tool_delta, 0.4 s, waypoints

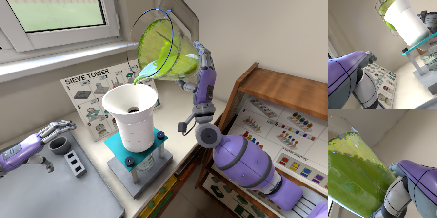R 64 146 398, -49 -24 84, 46 -89 2, 96, tips 18 -7 124, 21 111 119, 2 99 127, -23 90 124. L -335 387 259, 48 71 52, -47 71 -53, 96, tips 16 36 106, 21 -130 107, 4 -131 108, -13 -131 105. Base. Head -18 39. Camera 506, 0 63 77, 100 0 0

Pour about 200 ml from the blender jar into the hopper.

R501504500500500500485t497523500i500500500m502479499r503485500 L500500499t500500500i500499500m500500500r500500500
